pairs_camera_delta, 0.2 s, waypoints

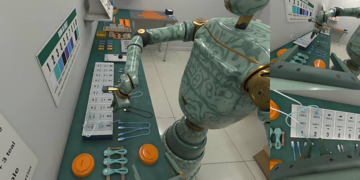R -109 93 764, -42 62 66, -35 -78 52, 23. L 53 239 479, -38 -48 79, 93 -18 33, 110. Base. Camera 717, 9 -74 -66

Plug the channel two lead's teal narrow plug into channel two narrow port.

R: position x=+34 y=+28 z=+20 rotation rx=+8.1 ry=-0.5 rz=-10.5
